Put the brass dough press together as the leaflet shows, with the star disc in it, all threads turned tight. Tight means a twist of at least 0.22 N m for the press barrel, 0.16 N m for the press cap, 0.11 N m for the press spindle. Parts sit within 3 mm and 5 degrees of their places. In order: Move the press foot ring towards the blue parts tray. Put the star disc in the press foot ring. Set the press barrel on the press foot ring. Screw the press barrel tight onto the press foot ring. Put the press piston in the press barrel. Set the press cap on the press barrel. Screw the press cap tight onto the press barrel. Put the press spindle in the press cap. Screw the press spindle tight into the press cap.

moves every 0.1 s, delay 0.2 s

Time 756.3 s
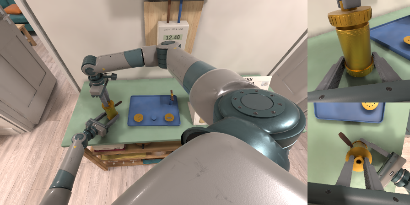C552 R431660372499600500492500400025e516581375 L432689375542531585590500456071e414641237 E456552

R500499499
R501500499
R501502499
R501504499
R500507499
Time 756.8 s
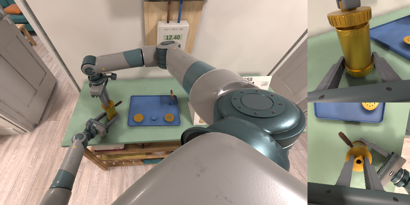C552 R430660372500600499493499400025e515581375 L432689375542531585590500456071e414641237 E456552

R500508498
R500507498
R500504498500512500500
R500501499500535500500
R500501499500556500500
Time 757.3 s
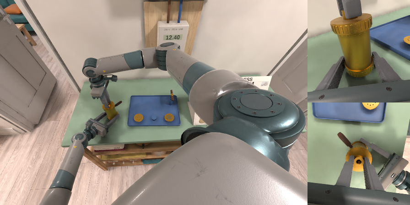C552 R431663372500600499493499400025e515583375 L432689375542531585590500456071e414641237 E456552

R500501499500569500500
R500501499500574500500
R500501499500577500500
R500501498500579500500
R500501498500580500500
